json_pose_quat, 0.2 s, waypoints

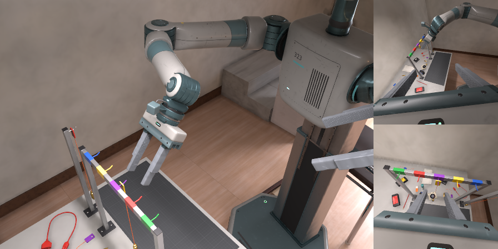R 742 6 424, 61 12 -78, 19 -98 0, 57. L 426 296 628, 43 -66 -61, -83 -56 1, 128. Base. Camera 916 564 1089, -38 -65 -65, -86 51 0
{"right": {"position": [0.742, 0.006, 0.424], "rotation": [0.032, -0.939, -0.091, -0.329], "gripper": 0.057}, "left": {"position": [0.426, 0.296, 0.628], "rotation": [0.213, 0.793, -0.420, 0.386], "gripper": 0.128}, "base": [0.000, 0.000, 0.000]}

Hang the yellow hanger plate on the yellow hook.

{"right": {"position": [0.752, 0.008, 0.417], "gripper": 0.035}, "left": {"rotation": [0.212, 0.793, -0.421, 0.386]}}
